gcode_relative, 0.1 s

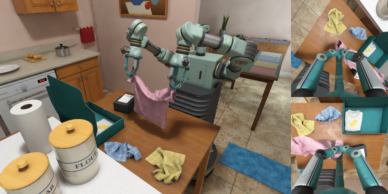R 566 -179 355, 33 0 -94, -47 -87 -16, 0, tips 0 -7 147, 6 3 148, -9 5 148. L 562 92 356, 33 0 -95, 89 -35 31, 0, tips 0 8 147, 4 -6 148, -6 -5 147. Base. Camera 1211 426 710, -68 -54 -50, -61 79 -1

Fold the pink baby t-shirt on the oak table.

T1 G91 G1 X9.6 Y-1.6 Z-4.4 A-0.1 B-0.5 C0.1 S49.2
T2 G91 G1 X9.6 Y0.2 Z-3.4 A0.0 B-0.6 C0.0 S46.8
